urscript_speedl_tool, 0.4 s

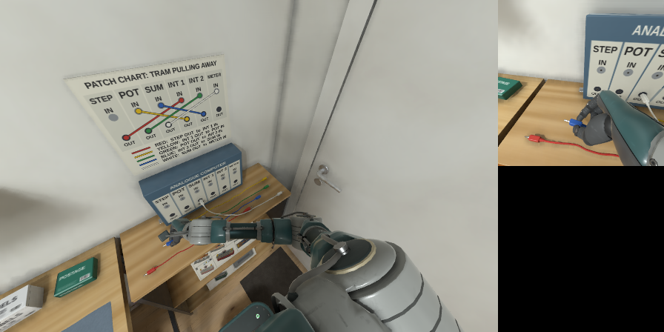R -296 666 246, -48 82 -30, -47 5 88, 1, tips 15 36 124, 16 59 125, 7 45 63, -10 42 56, -22 42 51. Base. Camera 735, 0 71 70, 100 0 0

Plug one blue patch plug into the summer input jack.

speedl(in_tool([-0.052, 0.033, -0.102, -0.21, 0.18, 0.65]), a=5)
rq_move(255)
set_thumb([0.002, -0.001, 0.000])
set_index([0.000, -0.002, 0.001])
set_middle([0.000, 0.000, 0.000])
set_ring([0.000, 0.000, 0.000])
set_little([0.000, 0.000, 0.000])
set_base([0.000, 0.000, 0.000])
